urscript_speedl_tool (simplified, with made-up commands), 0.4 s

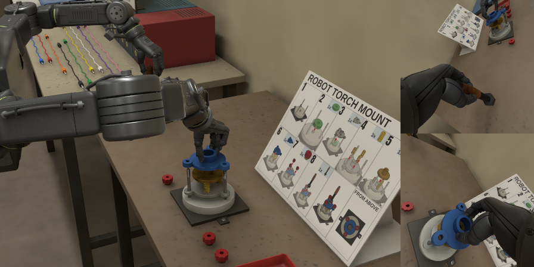R 7 576 1015, 0 100 0, 60 0 80, 34, tips 14 14 104, 20 61 105, 6 61 106, -8 36 47, -18 35 42. L -160 525 1407, 0 100 0, -90 0 43, 15, tips 13 -24 105, 18 -53 106, 4 -50 105, -10 -45 102, -23 -46 92. Base. Camera 715, -1 46 89, 100 2 0

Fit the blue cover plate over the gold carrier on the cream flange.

right: speedl(in_tool([0.000, 0.002, 0.012, 0.00, 0.00, 0.00]), a=5)
right: rq_move(193)
right: set_thumb([0.000, 0.000, 0.000])
right: set_index([0.000, 0.000, 0.000])
right: set_middle([0.000, 0.000, 0.000])
right: set_ring([0.000, 0.000, 0.000])
right: set_little([0.000, 0.000, 0.000])
left: speedl(in_tool([0.000, 0.000, 0.000, 0.00, 0.00, 0.00]), a=5)
left: rq_move(255)
left: set_thumb([0.000, 0.000, 0.000])
left: set_index([0.000, 0.000, 0.000])
left: set_middle([0.000, 0.000, 0.000])
left: set_ring([0.000, 0.000, 0.000])
left: set_little([0.000, 0.000, 0.000])
set_base([0.000, 0.000, 0.000])
